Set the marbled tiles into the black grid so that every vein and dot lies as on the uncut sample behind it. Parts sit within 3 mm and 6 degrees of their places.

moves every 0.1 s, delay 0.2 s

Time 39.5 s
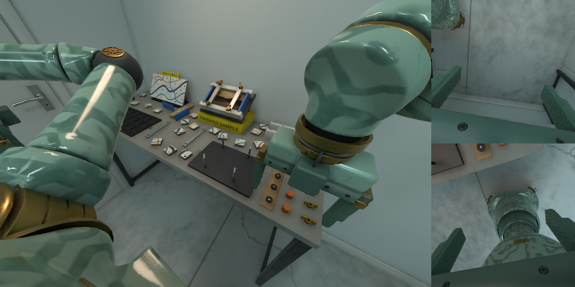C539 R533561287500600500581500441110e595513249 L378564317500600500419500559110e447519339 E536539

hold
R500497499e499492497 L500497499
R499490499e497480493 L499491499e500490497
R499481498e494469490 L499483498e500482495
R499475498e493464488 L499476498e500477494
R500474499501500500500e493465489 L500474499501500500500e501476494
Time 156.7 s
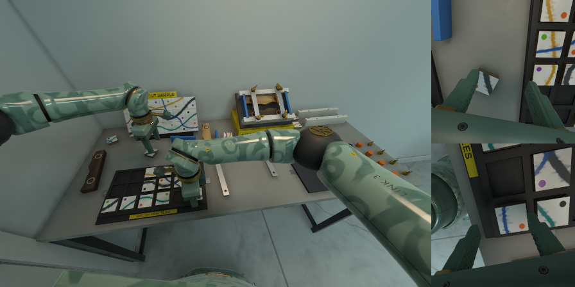C546 R482622308500600500481500598064e554555302 L436610357500600499491499400064e396537304 E505546

B509508467
B505504483
hold
hold
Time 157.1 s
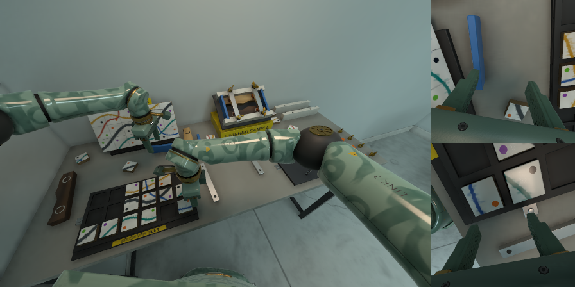C546 R482622308500600500481500598064e553555302 L436610357500600499491499400064e394537300 E505546

hold
hold
R500498500 L499500500
R501491499 L490498499500502501500
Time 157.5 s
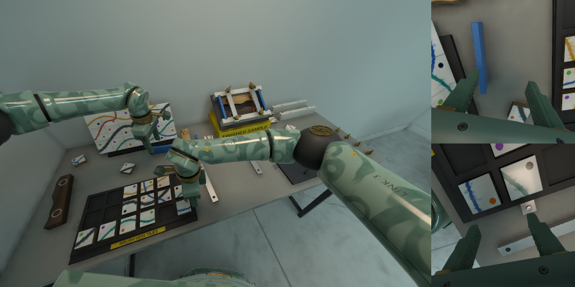C546 R482622308500600500481500598064e553555303 L436610357500600500491500400064e394537301 E505546

R502482498 L479497497500505502500
R505471496500499500500 L465498497501508502500
R509463494500498500500 L453499497501510503500
R518461490500497499500 L445499497501512504500
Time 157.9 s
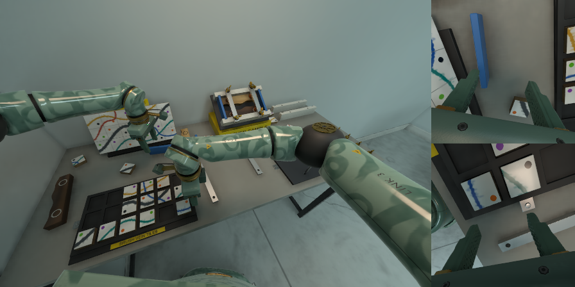C546 R482618308500600500481500598064e554553303 L431609357498600500487499401064e392537299 E505546

R527465486500496499500 L442499497501513504500
R531475484500495500500 L442499496502513505500
R531486484500495500500 L441499496502513505500
R525494487499496499500 L441500497502513504500
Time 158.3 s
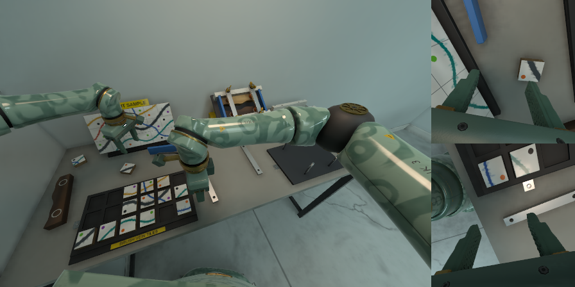C546 R491601303500600501476499597064e565541304 L405609355493600502467500406064e381535288 E505546

R517498491499497499500 L440502497502513504500
R508500496 L440504497502513505500
L442506497503513504500
L443509497503513504500
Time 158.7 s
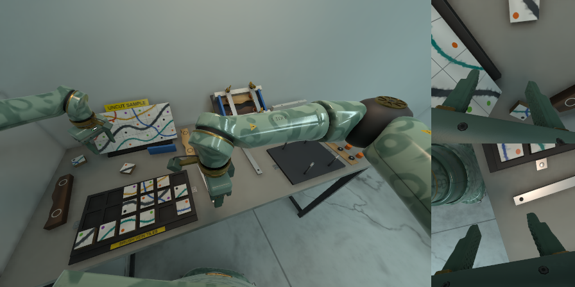C546 R500598298500600500471500596064e572540303 L381610354488599507451500413064e375536282 E505546

R500500499 L444513497503512504500
L453518498503511503500
L464522499502508502500
L479521500502505502500
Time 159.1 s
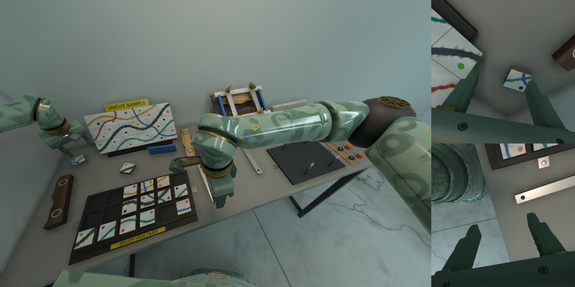C546 R501598298500600500471500596064e573540303 L356614353484598513435500424064e372539277 E505546

L491517500
L498509500
hold
L501500500500500500500
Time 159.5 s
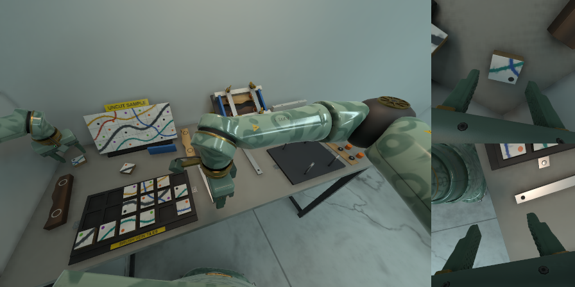C546 R501598298500600500471500596064e573540303 L344623353483597517429500430064e374545279 E505546

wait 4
L501499500
hold
hold
hold
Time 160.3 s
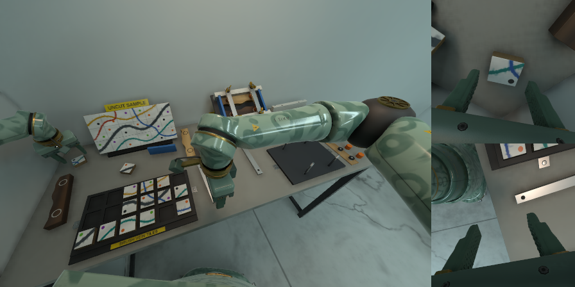C546 R501598298500600500471500596064e573540303 L345624353483597517429500430064e374545279 E505546

L500505499500501500500
L500511498
L500512499
L500511499
L500507499
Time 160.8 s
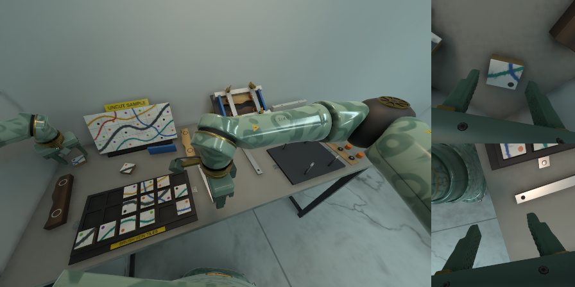C546 R501598298500600500471500596064e573540303 L345627353483597517428500431064e374547280 E505546

L500503499500500500472
hold
L500500500
hold
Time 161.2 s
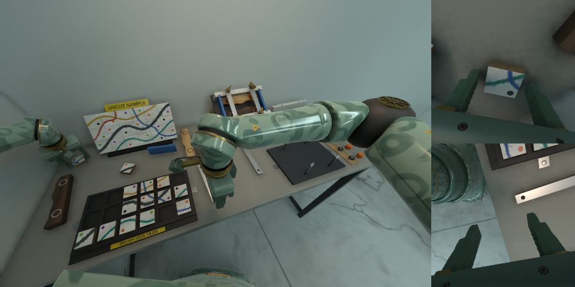C546 R501598298500600500471500596064e573540303 L345630353484597517428500431045e375548280 E505546

L500498500500500500490
L500491500500500500490
L502483498500499500500
L512481493500492500500
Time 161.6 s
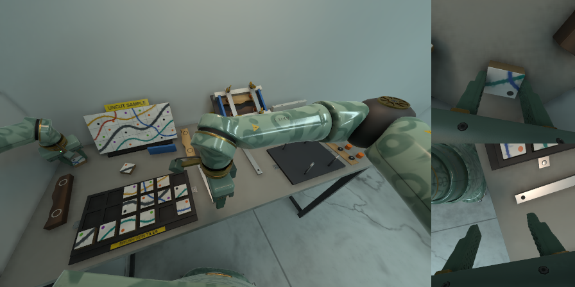C546 R501598298500600500471500596064e573540303 L345629353484597517428500431045e375548280 E505546

L523483487500484500500
L536486481500474500500
L547490475499467500500
L552493472499464500500e496491493
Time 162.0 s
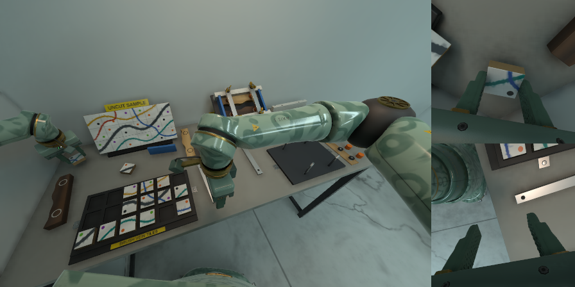C546 R501598298500600500471500596064e573540303 L352622349481597514441500419045e370541273 E505546

L553495471499463500500
L553497472499463500500
L553498472499463500500
L554498471499463500500
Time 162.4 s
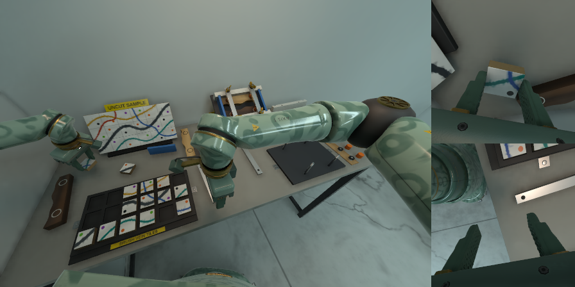C546 R501598298500600500471500596064e572540303 L374619337476597502492500400045e369539271 E505546

L555499471499462500500
L555500471499462500500
L556500472499463499500
L556500472500463499500
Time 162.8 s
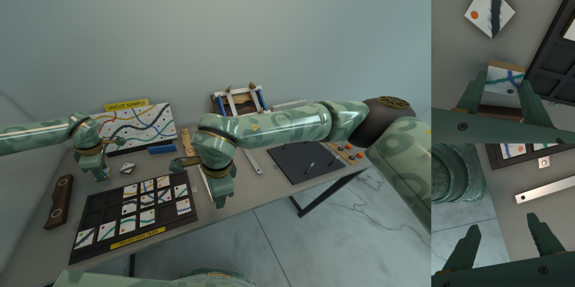C546 R501598298500600500471500596064e572540303 L398618325478597489547501412045e371540276 E505546

L556500472499463500500
L556500472499463500500e511507516
L556501473499463499500
L556502473500463499500
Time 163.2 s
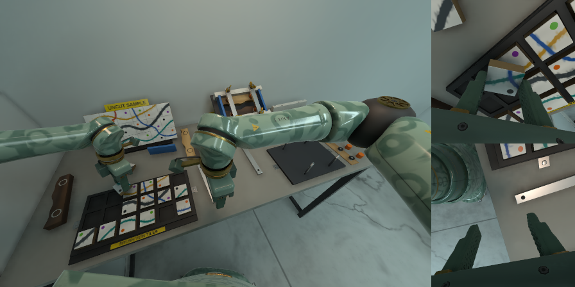C546 R501598298500600500471500596064e573540303 L422618313487597480587501450045e376543282 E505546

L555503474500464499500
L550505476499467499500
L544506480499472499500
L532507486500479499500
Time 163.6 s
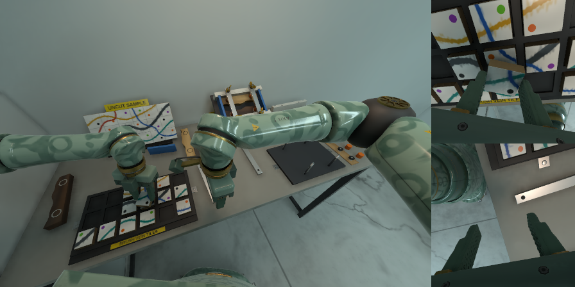C546 R501598298500600500471500596064e572540303 L445619301500597477600501503045e381550288 E505546

L519507491500487499500
L509505495
hold
L501500500500500500500
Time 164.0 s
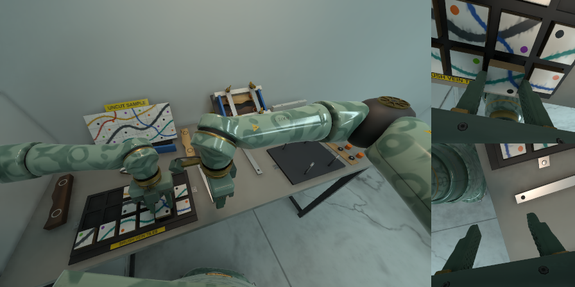C546 R501598298500600500471500596064e572540303 L457622296507597478596500529045e384555290 E505546

hold
hold
L499503500500499500500
L499507500
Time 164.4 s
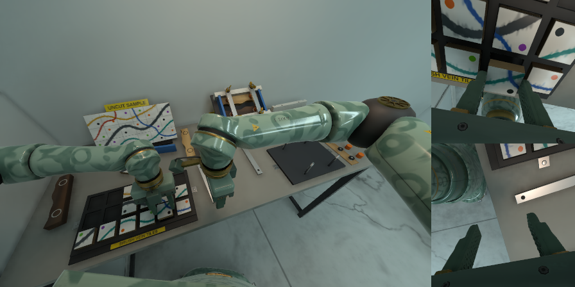C546 R501598298500600500471500596064e572540303 L458623296507597478595500530045e385556290 E505546

L500510500
L500511500
L500508500
L500504500500500500510
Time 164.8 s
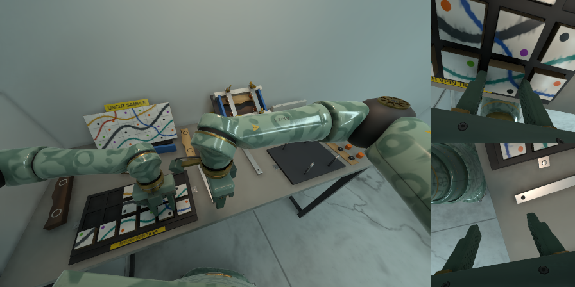C546 R501598298500600500471500596064e573540303 L457626296507597477595500531045e385557290 E505546

L500502500500500500505
hold
hold
L500498500
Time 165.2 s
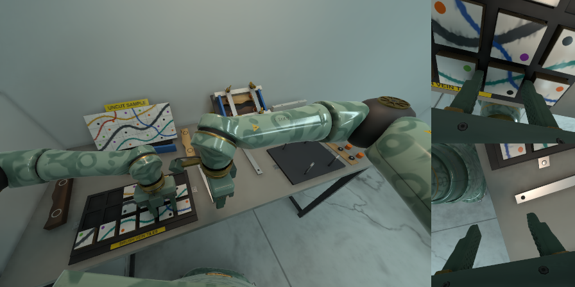C546 R501598298500600500471500596064e573540303 L457628296508597477595500530050e385559290 E505546

L500490500
L500482501
L500480511501500501500
L501483525504500502514
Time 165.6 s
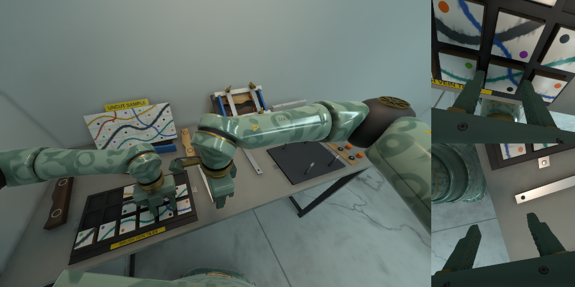C546 R501598298500600500471500596064e573540303 L457624296508597477595500531050e385557290 E505546

L501488541506500502500
L501492552507500503500
L502495557508500503500
L502497557508500503500
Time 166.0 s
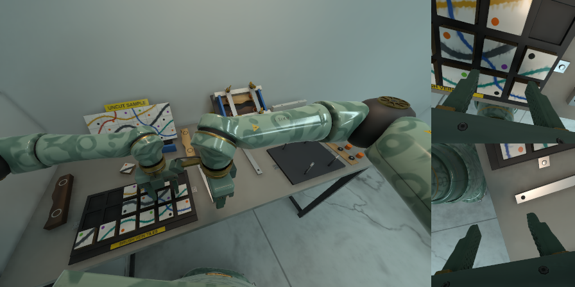C546 R501598298500600500471500596064e572540303 L458619310505599484595500531064e387553293 E505546

L501498552508500502500
L500499544508500502500
L500499533506500502500
L501499521504500501500
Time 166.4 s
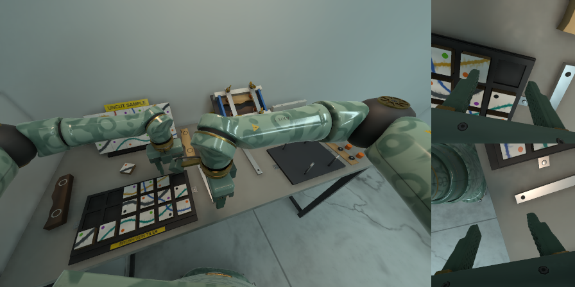C546 R501598298500600500471500596064e572540303 L458618336501600496595501531064e397550301 E505546

L501500510
L500500503
hold
hold
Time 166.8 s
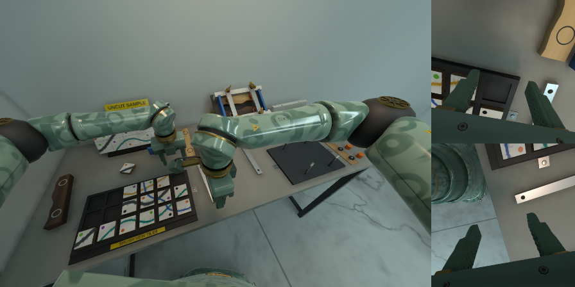C546 R501598298500600500471500596064e572540303 L458617342500600499595500531064e399550303 E505546

hold
hold
L500500499
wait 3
B500499504
B501497511
B502495520
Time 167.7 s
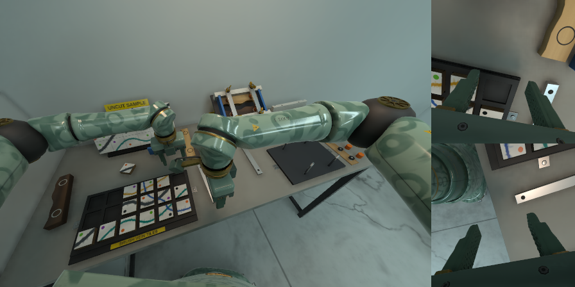C546 R501598298500600500471500596064e572540303 L458618342500600500595500531064e399550303 E505546

B503493528
B504491535
B505490542
B505488549
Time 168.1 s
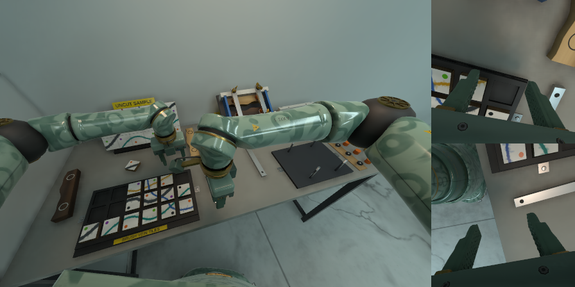C546 R501598298500600500471500596064e572540305 L458618342500600500595500531064e398550301 E505546

B506486556
B507485562
B507484566
B508483570
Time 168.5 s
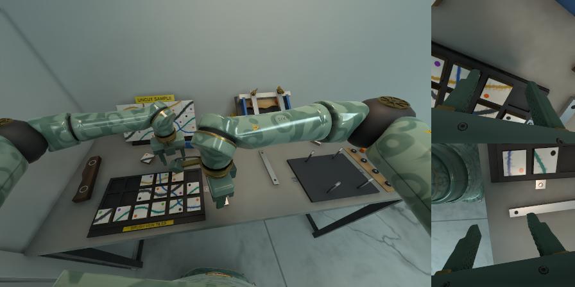C546 R501598298500600500471500596064e571540306 L458618342500600500595500531064e398550301 E505546

B509482574
B509481577
B509481580
B509481580
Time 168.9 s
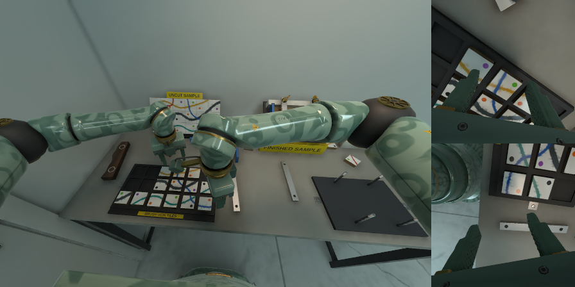C546 R501598298500600500471500596064e571540306 L458618342500600500595500531064e398550300 E505546

B509480581
B509480581
B509481579
B509482577
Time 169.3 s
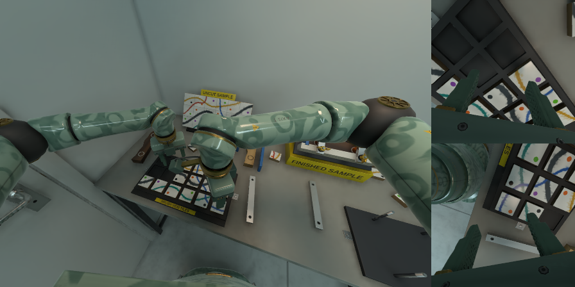C546 R501598298500600500471500596064e571540306 L458618342500600500595500531064e398550300 E505546

B509482575
B508482571
B507483567
B507485562
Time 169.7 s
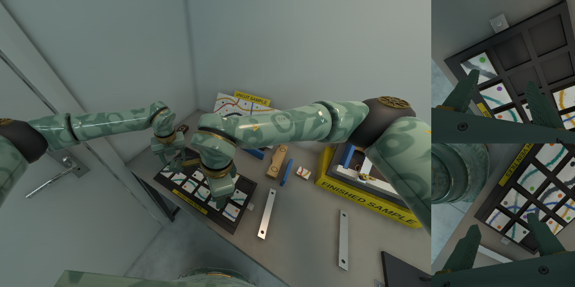C546 R501598298500600500471500596064e573540303 L458618342500600500595500531064e399550303 E505546

B506487556
B505488550
B505489544
B504491536
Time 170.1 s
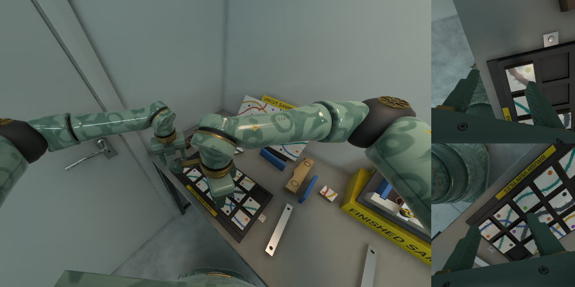C546 R501598298500600500471500596064e572540305 L458618342500600500595500531064e398550301 E505546

B503493528
B502495521
B501497513
hold
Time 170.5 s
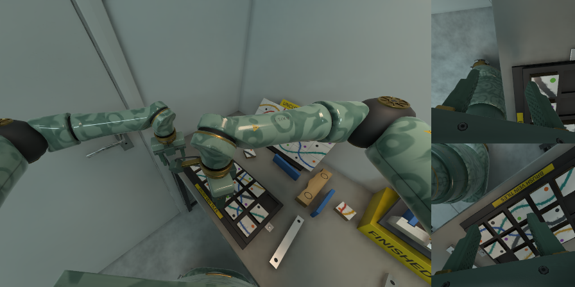C546 R501598298500600500471500596064e572540303 L458618342500600500595500531064e399550303 E505546

hold
hold
hold
E498501
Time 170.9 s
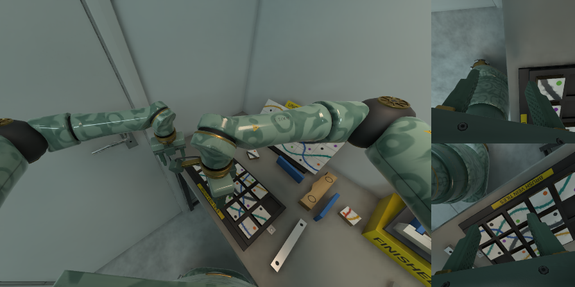C546 R501598298500600500471500596064e572540303 L458618342500600500595500531064e399550303 E505546

E481506
E451514
E418522
E397528
E394528
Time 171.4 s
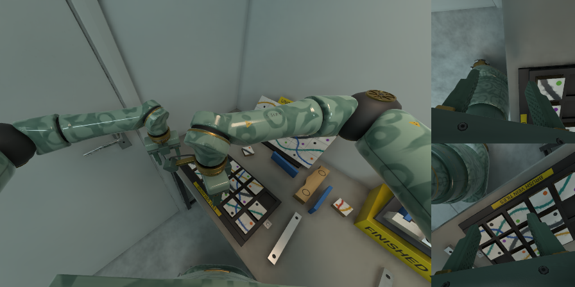C548 R493598298500600500460500591064e563539312 L445617336500600500591500542064e391550291 E498548

E411524
E444515
hold
hold
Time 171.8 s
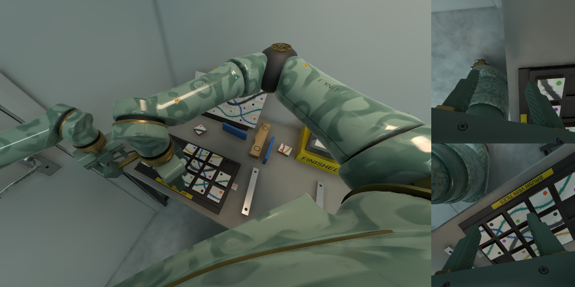C554 R466596291500600500425500566064e524537333 L407615306500600500565500576064e377548242 E473555

hold
hold
hold
hold
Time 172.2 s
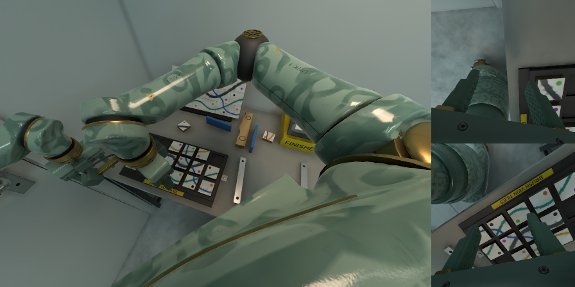C555 R463596289500600500421500562064e519537335 L403615301500600500561500579064e377547235 E470555

R500499510500494500500
R500499522500487500500
R501500536500480501500
R501501548500474501500
R501503557500470500500
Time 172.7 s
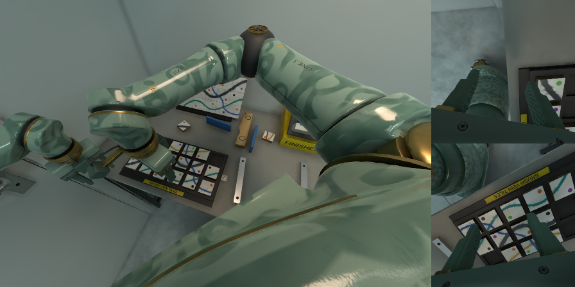C555 R463596299500600500411500546064e524535337 L403615301500600500561500579064e377547235 E470555

R501504561500467500500
R500505561500466501500
R500508562501465501500
R501511562501466501500
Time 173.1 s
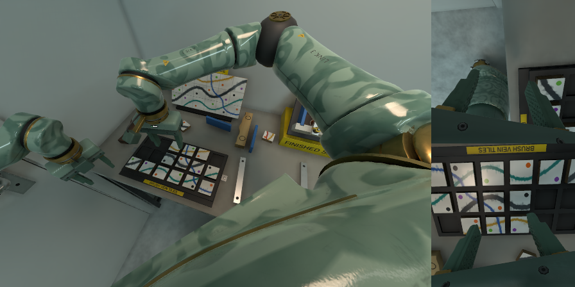C555 R463598325500600499400500500064e533531340 L403615301500600500561500579064e376547235 E470555

R501515560501467501500
R500522557501468501500
R500528553501470501500
R500534542501477501500
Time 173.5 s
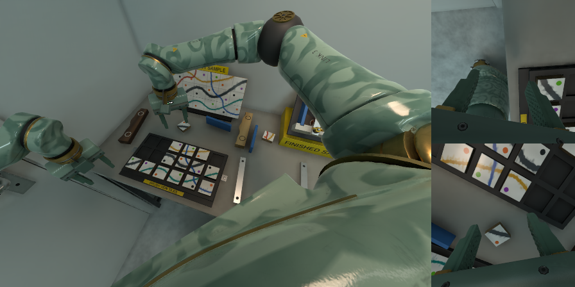C555 R464603349500600499410500456064e534531340 L403615301500600500561500579064e376547235 E470555

R500537529501484501500
R499531515501491500500
R499521505501496500500
R499511500
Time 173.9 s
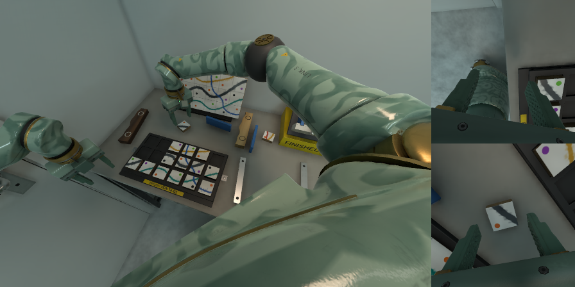C555 R465619366500600499429500430064e527542338 L403615301500600500561500579064e376547235 E470555

hold
hold
hold
R499505499
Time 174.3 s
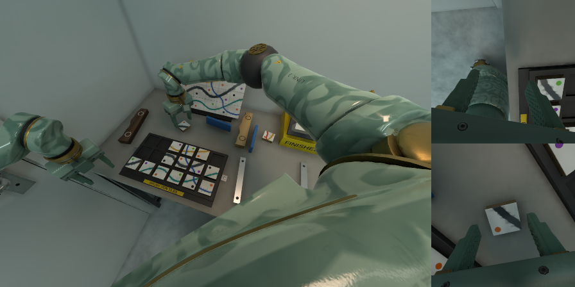C555 R465622366500600500430500429064e527544337 L403615301500600500561500579064e376547235 E470555

R499512500501499501500
R499514500
R500511500
R500507499
